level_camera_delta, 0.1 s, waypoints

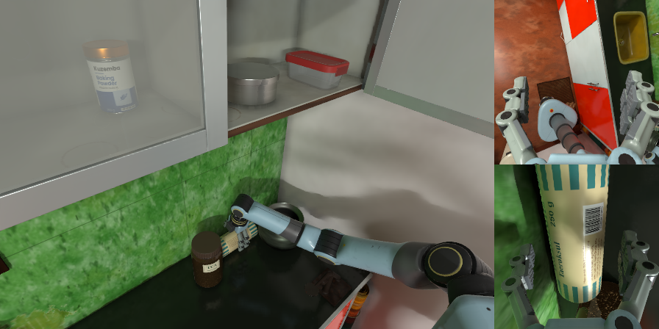R -23 890 768, -13 96 23, 62 26 -74, 96. L 122 315 -365, -59 80 6, -41 -36 84, 104. Camera 952, 2 57 82, 100 -3 0

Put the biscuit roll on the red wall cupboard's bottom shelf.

R499504500500499499500 L500500500
